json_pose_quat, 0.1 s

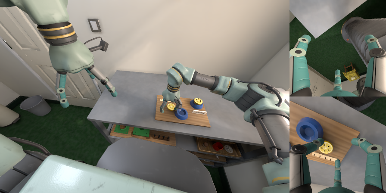R 481 -43 948, 0 0 -100, 7 100 0, 81, tips 0 -48 147, 42 24 147, -42 24 147. L 295 246 1205, 0 0 -100, 0 -100 0, 142, tips 0 82 147, 71 -41 147, -71 -41 147. Base. Camera 103 18 1430, 66 14 -74, 22 -98 0
{"right": {"position": [0.481, -0.043, 0.948], "rotation": [0.000, 0.037, 0.999, 0.000], "gripper": 0.081, "thumb": [0.000, -0.048, 0.147], "index": [0.042, 0.024, 0.147], "middle": [-0.042, 0.024, 0.147]}, "left": {"position": [0.295, 0.246, 1.205], "rotation": [0.001, 1.000, 0.000, -0.001], "gripper": 0.142, "thumb": [0.000, 0.082, 0.147], "index": [0.071, -0.041, 0.147], "middle": [-0.071, -0.041, 0.147]}, "base": [0.000, 0.000, 0.000]}

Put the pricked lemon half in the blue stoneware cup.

{"right": {"position": [0.502, -0.061, 0.944], "rotation": [0.000, -0.059, 0.998, -0.001], "gripper": 0.072, "thumb": [0.000, -0.043, 0.146], "index": [0.038, 0.022, 0.146], "middle": [-0.038, 0.022, 0.146]}}
